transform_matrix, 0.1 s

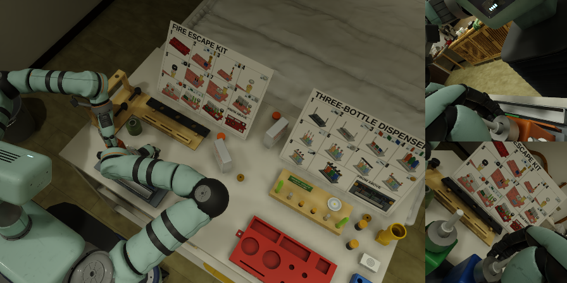R 430 -73 158, 0 0 -100, 99 -12 0, 29, tips 13 18 105, 21 60 105, 6 60 105. L 429 75 158, 0 0 -100, 59 81 0, 30, tips 13 -17 104, 20 -60 105, 5 -60 105. Base. Camera 159 -490 1192, 38 24 -89, 54 -84 0
right matrix: 0.119 0.993 -0.003 0.430 0.993 -0.119 -0.001 -0.073 -0.001 -0.003 -1.000 0.158; gripper: 0.029; thumb: 0.013 0.018 0.105; index: 0.021 0.060 0.105; middle: 0.006 0.060 0.105
left matrix: -0.807 0.590 0.002 0.429 0.590 0.807 0.000 0.075 -0.002 0.001 -1.000 0.158; gripper: 0.030; thumb: 0.013 -0.017 0.104; index: 0.020 -0.060 0.105; middle: 0.005 -0.060 0.105
base: 0.000 0.000 0.000

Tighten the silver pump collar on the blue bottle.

right matrix: -0.303 0.953 -0.003 0.430 0.953 0.303 -0.002 -0.074 -0.001 -0.004 -1.000 0.157; gripper: 0.039; thumb: 0.013 0.012 0.105; index: 0.020 0.064 0.105; middle: 0.006 0.064 0.105
left matrix: -0.983 0.185 0.007 0.430 0.185 0.983 0.007 0.075 -0.006 0.008 -1.000 0.159; gripper: 0.038; thumb: 0.013 -0.014 0.104; index: 0.020 -0.065 0.105; middle: 0.005 -0.064 0.105
